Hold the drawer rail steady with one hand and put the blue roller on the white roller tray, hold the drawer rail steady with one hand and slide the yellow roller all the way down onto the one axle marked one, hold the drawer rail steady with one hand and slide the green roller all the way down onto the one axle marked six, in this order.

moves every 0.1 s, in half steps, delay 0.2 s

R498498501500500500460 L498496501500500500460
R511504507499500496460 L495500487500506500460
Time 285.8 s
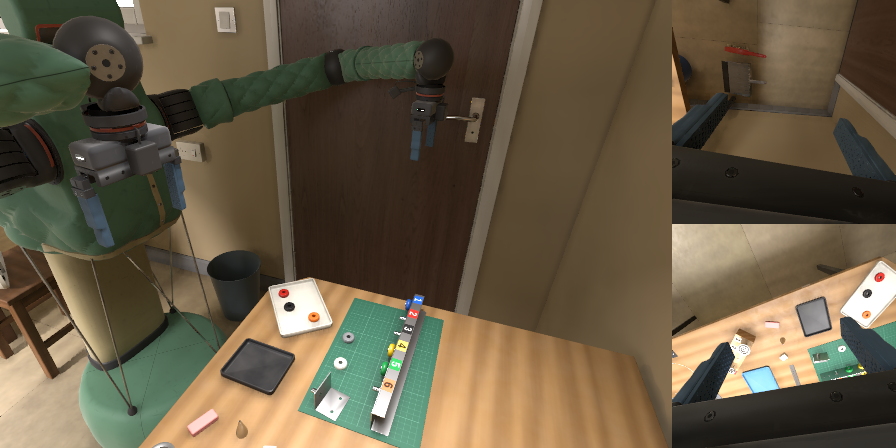C530 R432566367500600500548500588110e326532302 L555579482500600500548500588110e498542595

R531514517497500492460 L491508467500514500460
R554524526494498489460 L488516443500522500460
R571534534493498486464 L486520424500530500460
R580538540491498482500e581494512 L483524415500534500500e527504425
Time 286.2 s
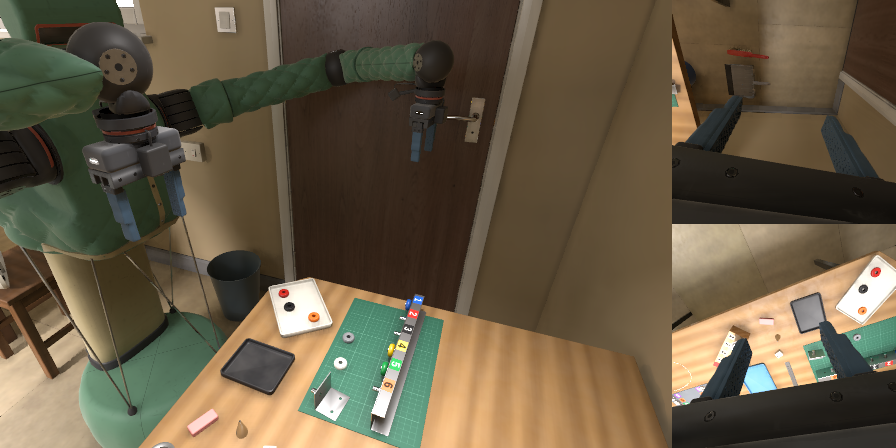C530 R439569371505600498548500588052e332531303 L554581476500600500556500583064e501543589

R586540544491496480500e586494516 L481524409499536498500e526500419
R586538546491496480500e590498519 L480524407499538498500e527504414
R586538544491498480500e590504519 L481524409500536500500e524514413
R587538543491498480500e591508523 L481524409500536500500e524514411
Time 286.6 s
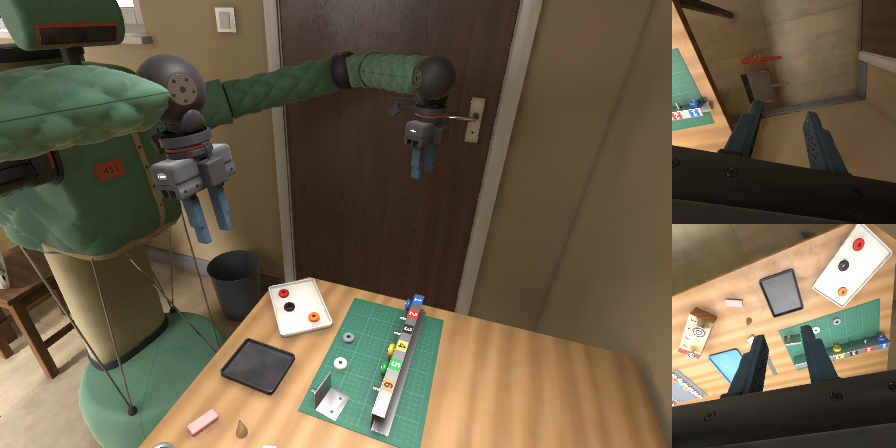C530 R458579379517598491546500589035e349530306 L551587456500600500576500565043e506542574

R587538543491496480500e590510526 L481524409500536500500e521514410
R586540544493496479500e588514526 L482524413500536500500e515516410
R586540544493498479500 L481524416497536499500e514516414
R587542542490498478500 L482524419497536499500e511518418
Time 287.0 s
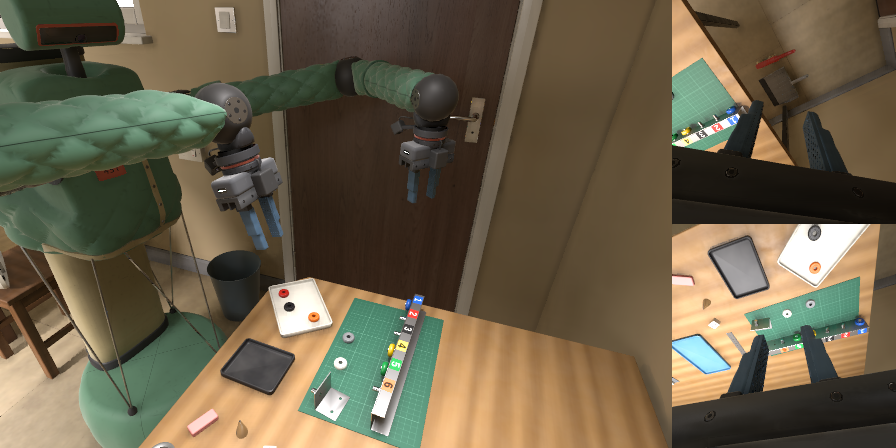C530 R477588389531594486544499590035e367530311 L547593436500600501591500541043e510544557

R587542542489496476500 L484524425499538498500e509520418
R585544538489496476500 L485524429500538500500e507524419
R585548536491498480500 L484522431500536500500e504522422
R582552535491498482500 L485528427499534498500e503528418
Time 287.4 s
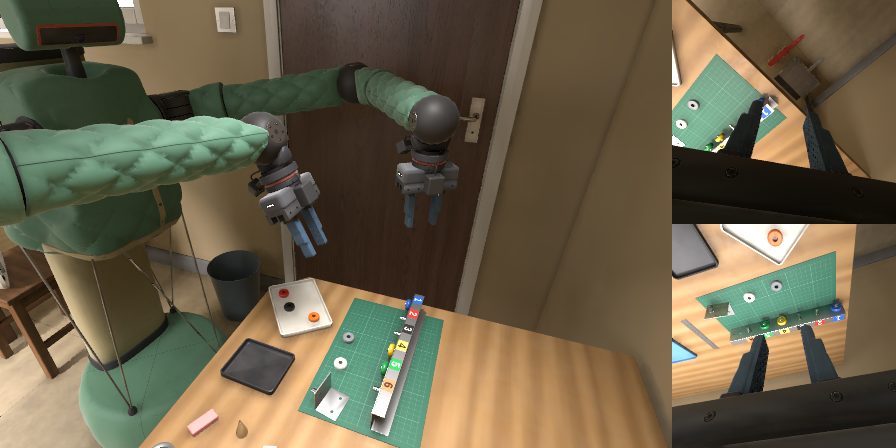C530 R496598397545587480542499591035e384533318 L544599419500600500599500514043e512547542

R579556532492498484500 L482536419499530498500e500530411
R577560526495498485500 L481544416500530500500e496530406
R576566522495498485500 L483550415500532500500
R570566518492498484500 L483552423497534499500
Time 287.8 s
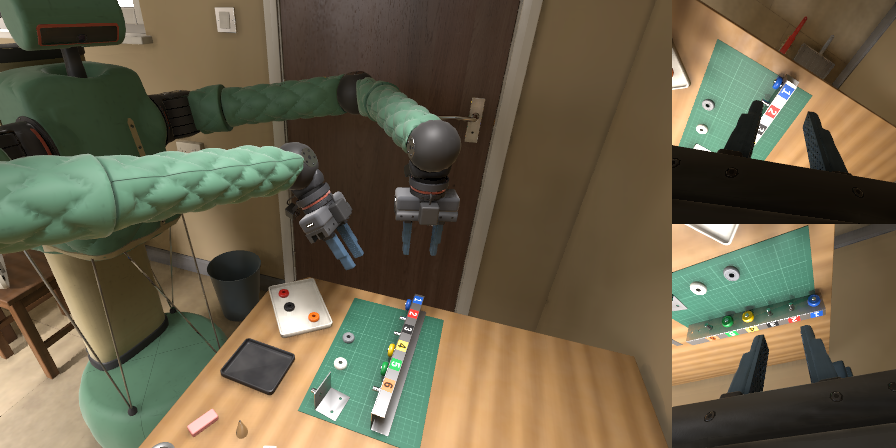C530 R514610404555580476540500591035e400540327 L541607402500600501599500490043e512551526

R565562517492498484500 L486550435497534499500
R554550515493498487500 L489542451499528498500
R537538510495498491500 L492528465500520500500
R521518505497498492500 L493516481500512500500
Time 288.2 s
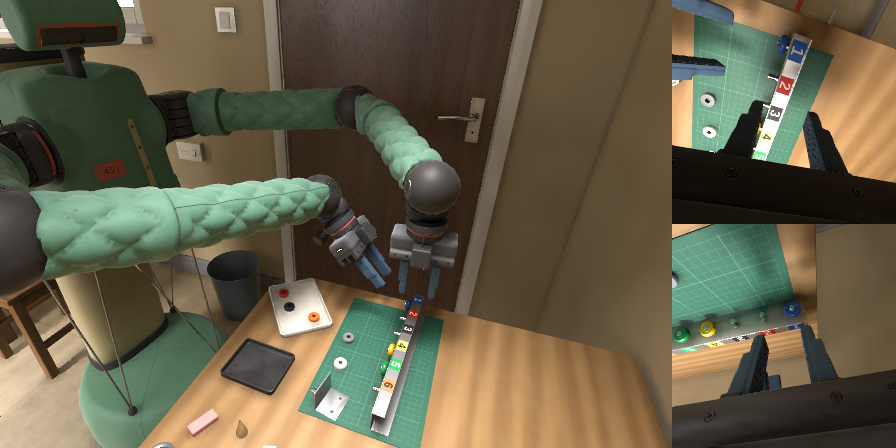C530 R529625408563573473539500592035e411550334 L539619388500600500594500466043e510557512

R508506504 L495502493
Le496502482
L498496501
hold
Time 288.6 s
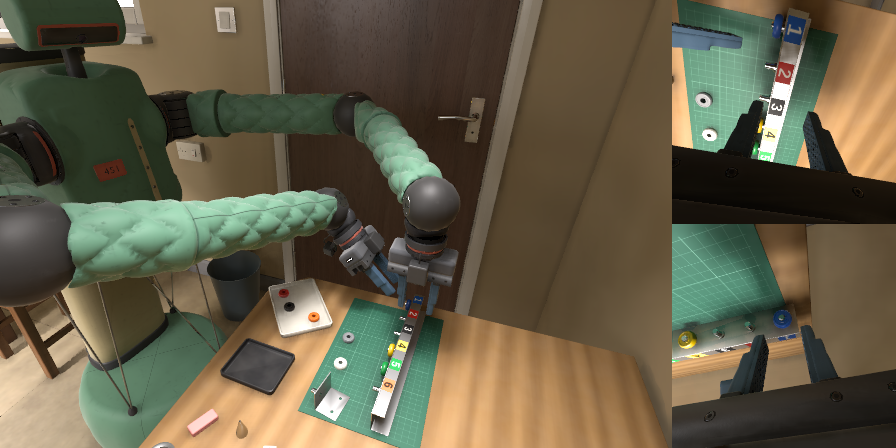C530 R532627408565571473538500592035e413553335 L538621385500600500592500461043e510558509

hold
hold
hold
R496494501 L496492501
hold
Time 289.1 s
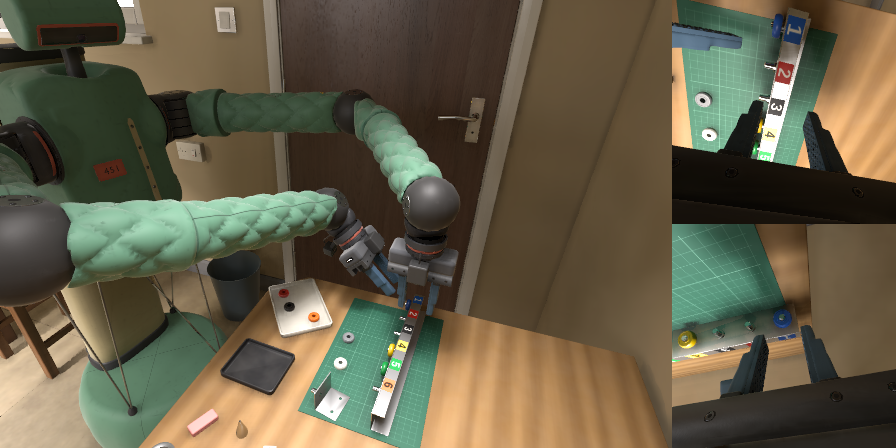C530 R532628408565571473538500592035e413553335 L538621385500600500592500462043e510558509

hold
R498496501
hold
R500500500 L496502501
R509518495 L494520502
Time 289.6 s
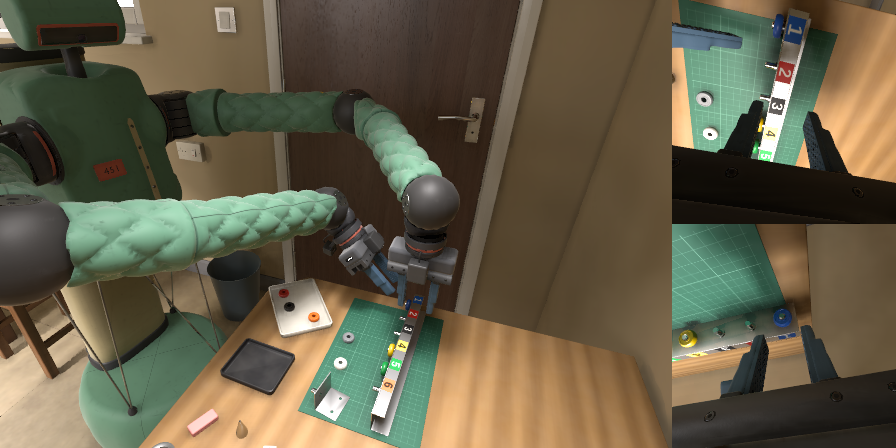C530 R532627408565571473538500592035e413552335 L538621385500600500592500462043e510558509

R520536491 L492540503
R524540489 L494546500
R520532491 L496540499
R519524489 L496534501
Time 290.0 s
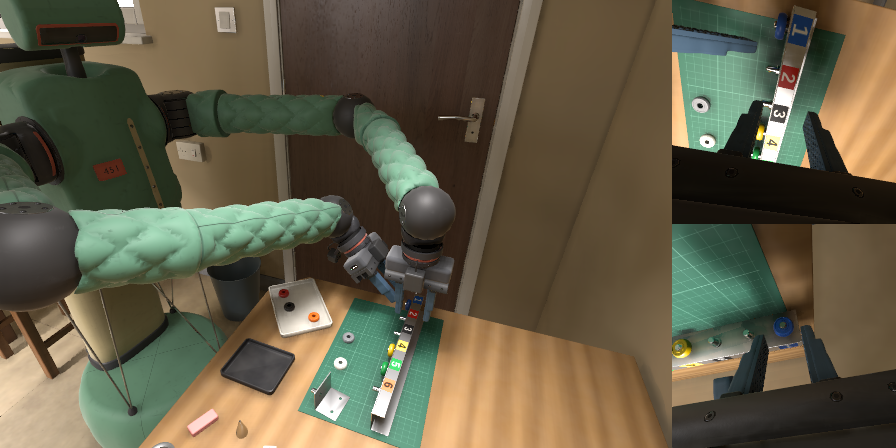C530 R535632407565571473538500592035e414555336 L537627385500600500592500462043e510560509

R516518492 L496526501
R509508497 L498514501
L498504501
R498496501
